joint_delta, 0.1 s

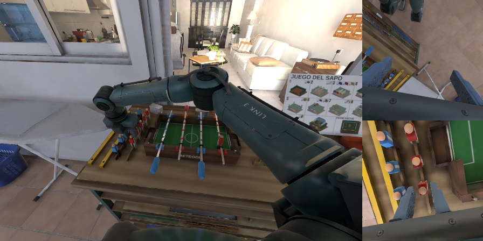R joints 97 -1 -107 62 90 -78 -88, 566 16 91, 22 -12 -97, -47 -88 0, 30. L joints 3 135 40 116 149 -97 46, 266 231 394, 0 0 -100, 0 100 0, 110. Torso joints 403. Base. Head -22 38. Camera 110 -32 483, 73 -30 -61, -37 -93 0

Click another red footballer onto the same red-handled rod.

R480497493496486513505500 B500500500 E501500
